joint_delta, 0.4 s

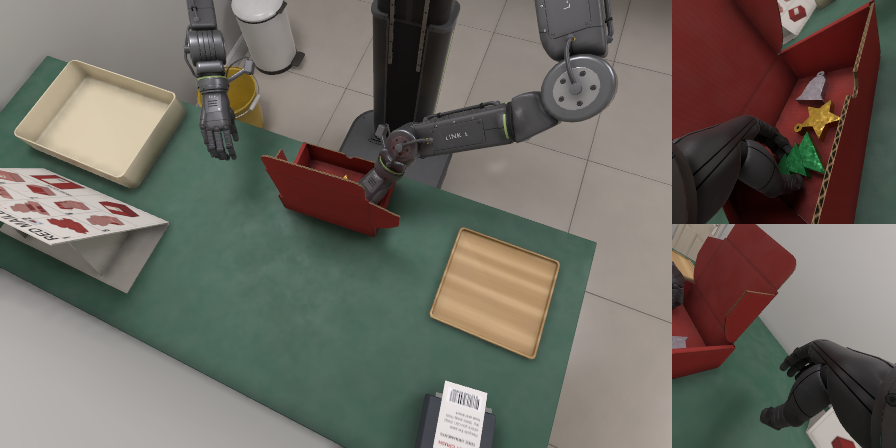R joints 0 55 -27 116 32 -29 18, 473 -219 143, 31 16 -94, 83 44 34, 52, tips 13 7 105, 18 72 105, 3 72 105, -10 72 102, -23 74 92. L joints 58 37 -110 100 10 -40 75, 436 82 18, 0 0 -100, -85 53 0, 27, tips 14 -17 105, 20 -56 106, 5 -57 106, -9 -36 47, -18 -35 43. Torso joints 847. Base. Camera 778 244 869, -29 -22 -93, -40 91 -9

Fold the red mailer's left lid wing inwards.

R500500500500500501500499t500500500i500500500m500500500l500501500 L500500500500500500500513t499504499i499490499m500492499r500502507l501502506 B500500500
